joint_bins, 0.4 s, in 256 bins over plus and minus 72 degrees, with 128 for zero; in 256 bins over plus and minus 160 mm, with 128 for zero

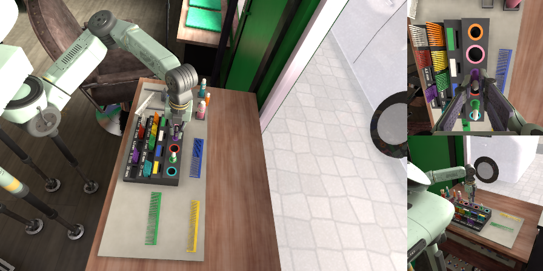R joints -64 113 77 106 64 95 -137, 671 39 127, 0 -1 -100, 100 1 0, 13. Torso joints 609. Base. Camera 683 -438 798, 11 57 -81, 99 4 16

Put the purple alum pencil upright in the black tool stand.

128 127 129 130 129 126 127 18 128 128 128 128
